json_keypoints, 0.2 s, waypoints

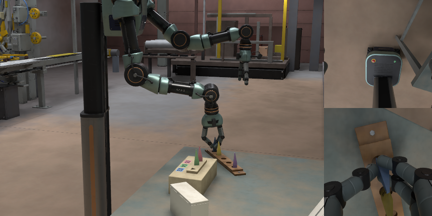R 445 -222 866, 8 14 -99, 99 13 10, 0, tips 0 -7 145, 12 7 146, -12 6 146. L 614 92 1105, 0 0 -100, 0 -100 0, 126, tips 0 75 145, 12 -74 147, -12 -74 147. Base. Camera 298 -1989 1395, -4 98 -20, 100 4 0
{"right": {"points": [434.9, -238.2, 984.1, 434.8, -223.2, 864.6, 454.6, -220.5, 866.6], "thumb": [0.0, -6.9, 144.8], "index": [11.5, 6.9, 146.1], "middle": [-11.5, 6.1, 146.2]}, "left": {"points": [614.3, 92.2, 1224.5, 614.1, 19.3, 1104.4, 614.0, 165.4, 1104.6], "thumb": [0.0, 75.1, 145.4], "index": [11.5, -74.1, 146.5], "middle": [-11.5, -74.1, 146.5]}, "base": [0.0, 0.0, 0.000]}

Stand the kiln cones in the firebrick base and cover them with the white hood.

{"right": {"points": [433.4, -247.2, 1009.0, 433.4, -232.1, 889.5, 453.1, -229.5, 891.5], "thumb": [0.0, 1.5, 140.8], "index": [11.5, -0.8, 143.3], "middle": [-11.5, -1.6, 143.4]}, "left": {"points": [614.1, 91.6, 1224.7, 614.0, 18.6, 1104.6, 614.0, 164.7, 1104.7]}, "base": [-0.2, 0.5, 0.001]}
